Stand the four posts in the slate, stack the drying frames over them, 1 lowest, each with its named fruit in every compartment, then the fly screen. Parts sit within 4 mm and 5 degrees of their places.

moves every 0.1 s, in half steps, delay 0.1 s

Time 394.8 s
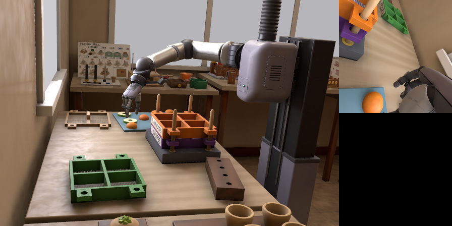C515 R468592580500600500453500412037t513505605i513573605m505536563r492534555e521532659

R501528499
R501540499
R501546499
R501544499t500504500i500496500
R501534499i500495500
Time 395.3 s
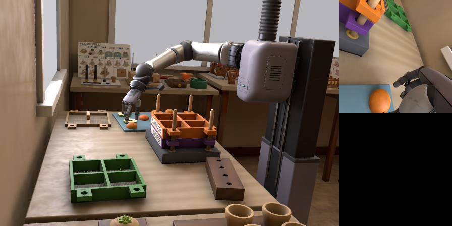C515 R468599580500600500453500412036t513506605i513572605m505536563r492534555e520535658

R501522499t500504500i500495500
Rt500504500i500495500
Rt500504500i500495500
Rt500504500i500495500
Rt500504500i500495500
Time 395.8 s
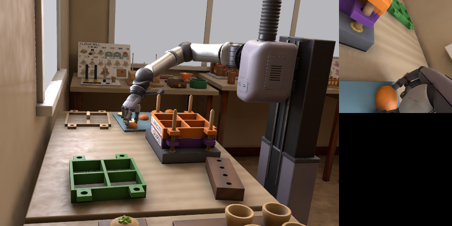C515 R468602580500600500453500412025t513512605i513564605m505536563r492534555e519535658

Rt500504500i500495500
Ri500496500m500500499
Rt500504499i500495499m500500497r500500498
Rt500506499i501494499
R501496499t500506499i501494499m500500497r500500497
R500490497m500500497
R500476489r500500498
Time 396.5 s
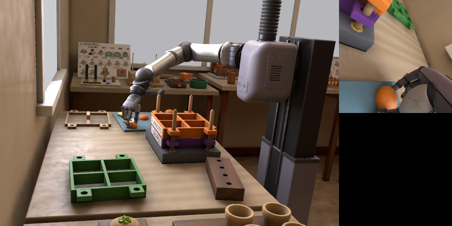C515 R468602580500600500453500412023t513514604i513562605m505537559r492534552e519535658

R503462473
R504450448e481490477
R507442422m500500499r500501499
R514436403
R524432393500502500500
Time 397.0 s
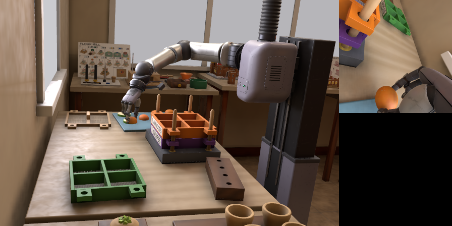C515 R468593570500600500453500412023t513514604i513562605m505537557r492535551e515532653

R536430391e463472439
R548428393
R558432395499502501500
R565440396
R572454395e473470427
